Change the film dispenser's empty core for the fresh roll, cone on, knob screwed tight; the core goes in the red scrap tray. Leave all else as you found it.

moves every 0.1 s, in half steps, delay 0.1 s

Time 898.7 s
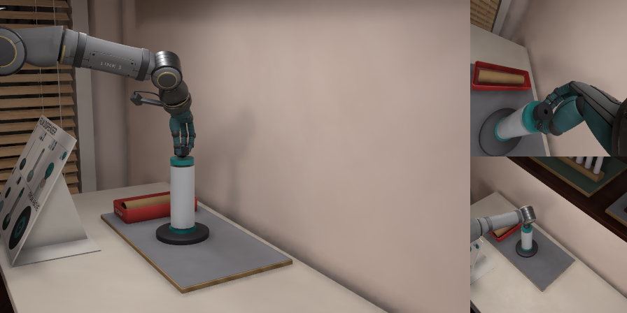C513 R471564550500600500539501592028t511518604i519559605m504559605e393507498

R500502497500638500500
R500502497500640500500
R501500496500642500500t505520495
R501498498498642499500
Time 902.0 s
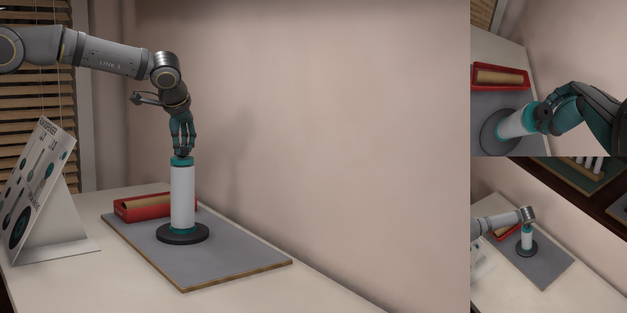C513 R471564551499600499541501591029t512518604i518560605m503560604e391505498

R501502496498642499500t504519495i498487496m501494498
R501502496498642499500t504519495i498486496
R502500497498642499500
R502498497497642498500i499485496m500494499
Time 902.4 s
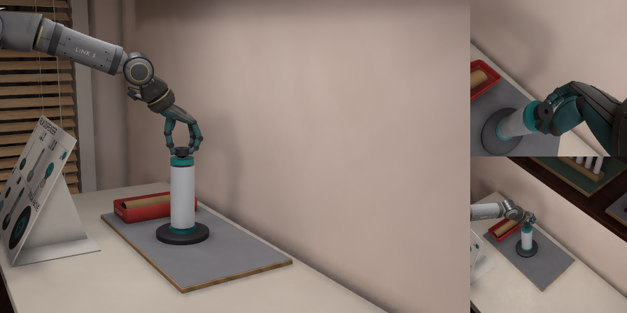C513 R470564550498600500594502535029t512519604i518561605m504560604e376499512

R503498500497642498500t502518495
R501498498495618496500t500509499i499493499m500498500
R500500500497578498500t500501500i500501500m500501500
R500500497497510498500t501500500i500502500m500502500
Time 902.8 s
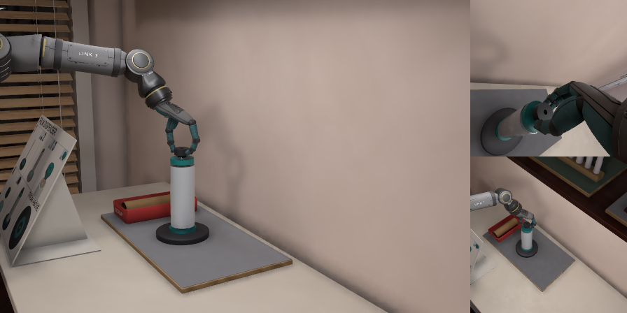C513 R471564550499600501591502459029t512517604i518559605m503559605e374513526

R500500497498442499500t501500499i500503500m500503499
R500500497500392500500t501500500i500503500m500503500
R500502497499368502500t500499500i500504500m500504500
R498504499500360500500t500496500i500505500m500505501
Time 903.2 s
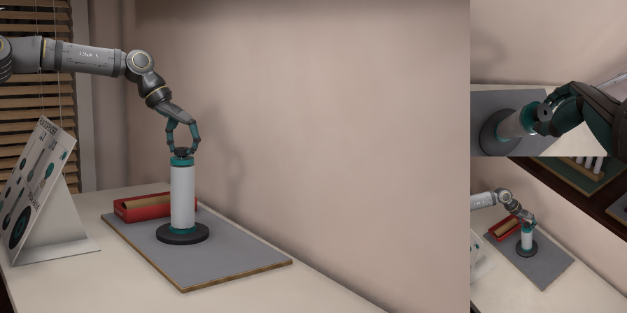C513 R471564550499600501596501472035t513515604i518562605m503562604e373510525

R499500502500356500500e550440385
R499496502501356498500
R502490501502356497500m500502500
R504490501504360498500m500501500
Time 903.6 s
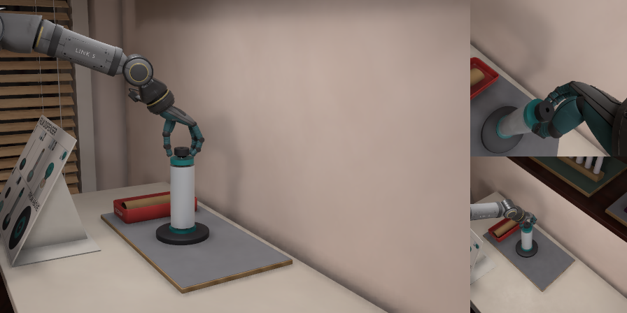C513 R470565550498600498587503549043t513511604i518567605m503566605e379498509

R504490501506364499500
R503494500504384501500t500505500i500496500m500495500
R501498496504420501500t500511500i500490500m500490500
R499500494503456502500t500512500i500488500m500488500
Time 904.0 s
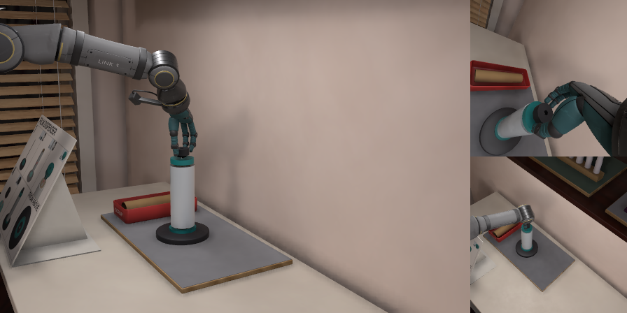C513 R471564551500600498529502596042t513512604i518566605m503566605e393508498

Rt500511500i500490500m500490500
R500500497502494501500t500504499i499497499m500501499
Rt500512497i499492497m501499498
Rt501519494i499487496m501496497
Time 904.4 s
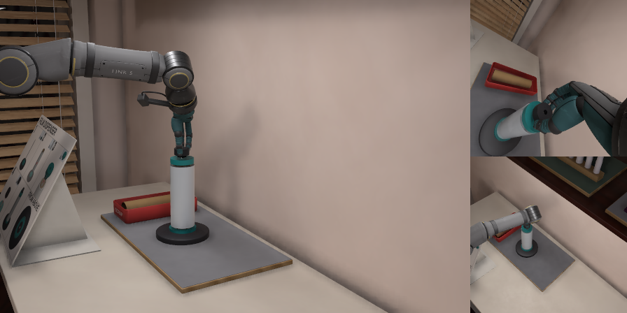C513 R471564551500600500510500600030t513518605i518561606m503559606e398516498

hold
R500498500500502500500t501519495i500484496m500492498
R500498500500528500500
R500498500500564500500
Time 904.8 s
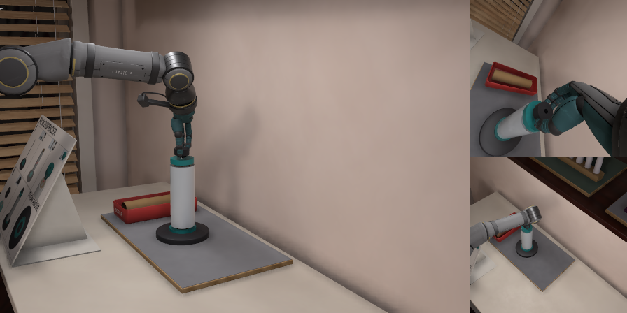C513 R471564550500600500510500599028t513520604i518561605m503560605e398516497

R498500499500598500500
R500500497500622500500
R500502497498634499500
R500502497500640500500t504520494m500494498e410468595
